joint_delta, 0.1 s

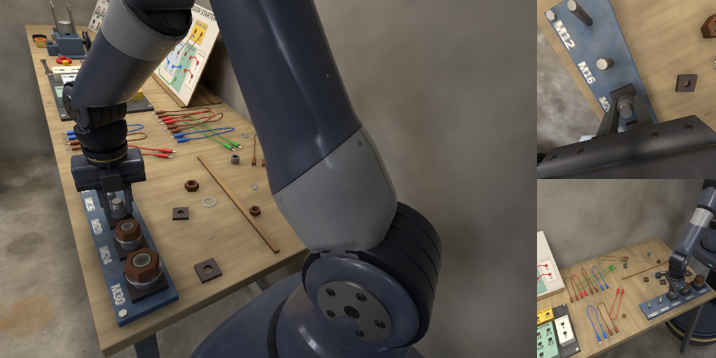R joints -16 45 90 0 44 29, 498 123 49, 1 0 -100, -23 -97 0, 28. Torso joints 550. Base. Camera 14 225 483, 55 -59 -59, -65 -75 15

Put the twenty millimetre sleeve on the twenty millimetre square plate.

R500507500500492500473 B500500500
